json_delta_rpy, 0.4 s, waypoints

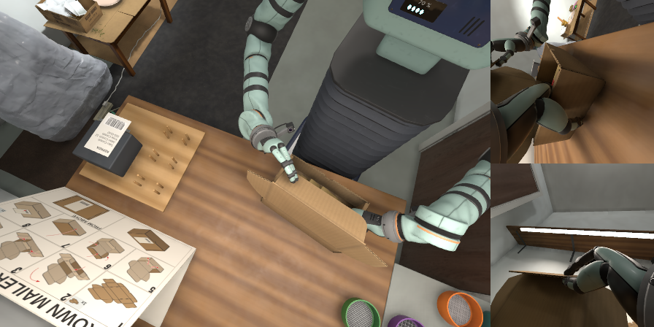R 465 -79 176, 51 85 -10, 23 -2 97, 6, tips 14 35 103, 18 50 107, 10 58 108. L 455 103 15, 38 0 -92, 0 100 0, 6, tips 12 -29 104, 17 -47 103, 3 -50 104. Base. Camera 633 -72 662, -27 -20 -94, -56 83 -2

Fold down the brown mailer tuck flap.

{"right": {"position": {"x": -8.1, "y": -4.0, "z": 9.6}, "rotation": {"roll": -0.3, "pitch": 14.9, "yaw": 0.0}, "grip": 0.28, "thumb": {"thumb_x": 1.8, "thumb_y": -14.6, "thumb_z": 0.5}, "index": {"index_x": -0.7, "index_y": 9.0, "index_z": -1.8}, "middle": {"middle_x": -5.1, "middle_y": 0.4, "middle_z": -2.6}}, "left": {"position": {"x": 1.4, "y": 1.6, "z": -8.3}, "rotation": {"roll": 0.4, "pitch": 0.4, "yaw": -0.1}, "grip": 0.00, "thumb": {"thumb_x": 2.1, "thumb_y": -8.8, "thumb_z": -2.9}, "index": {"index_x": 0.6, "index_y": 1.6, "index_z": -0.4}, "middle": {"middle_x": 0.0, "middle_y": -0.1, "middle_z": -0.6}}, "base": {"forward": 0.1, "left": 0.0, "turn_left": 0.0}}
